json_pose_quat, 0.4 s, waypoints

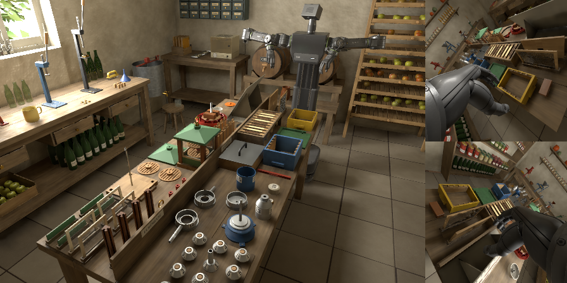R 437 -187 354, 0 0 -100, 91 42 0, 47, tips 13 9 105, 20 69 105, 5 69 105, -8 34 55, -18 33 50. L 438 194 354, 0 0 -100, -90 43 0, 48, tips 13 -9 104, 20 -70 106, 5 -69 105, -8 -34 55, -17 -33 50. Base. Camera 2617 447 907, -78 -41 -47, -46 89 -2
{"right": {"position": [0.437, -0.187, 0.354], "rotation": [0.001, -0.538, -0.843, 0.001], "gripper": 0.047, "thumb": [0.013, 0.009, 0.105], "index": [0.020, 0.069, 0.105], "middle": [0.005, 0.069, 0.105], "ring": [-0.008, 0.034, 0.055], "little": [-0.018, 0.033, 0.050]}, "left": {"position": [0.438, 0.194, 0.354], "rotation": [0.002, 0.536, -0.845, -0.001], "gripper": 0.048, "thumb": [0.013, -0.009, 0.104], "index": [0.020, -0.070, 0.106], "middle": [0.005, -0.069, 0.105], "ring": [-0.008, -0.034, 0.055], "little": [-0.017, -0.033, 0.050]}, "base": [0.000, 0.000, 0.000]}

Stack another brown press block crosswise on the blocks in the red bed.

{"right": {"position": [0.437, -0.188, 0.354], "rotation": [0.002, -0.538, -0.843, 0.000], "thumb": [0.013, 0.010, 0.105], "index": [0.020, 0.070, 0.105], "middle": [0.005, 0.070, 0.105]}, "left": {"position": [0.438, 0.193, 0.354], "rotation": [0.001, 0.536, -0.845, -0.001]}, "base": [0.000, 0.062, 0.000]}
